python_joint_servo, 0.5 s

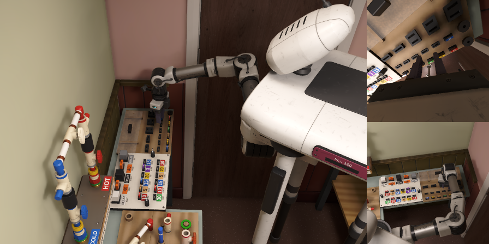R joints 60 100 -105 94 -80 75 17, 761 -139 69, 0 1 -100, 25 -97 -1, 28. Torso joints 618. Base. Camera -33 845 1156, 42 -62 -66, -82 -57 1
arm.servo_j([1.052, 1.744, -1.831, 1.645, -1.402, 1.302, 0.297])
arm.gripper.move(0.028)
torso.move(0.618)
base.move(0.000, 0.000, 0.000)

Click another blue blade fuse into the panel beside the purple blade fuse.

arm.servo_j([1.013, 1.667, -1.846, 1.406, -1.422, 1.314, -0.214])
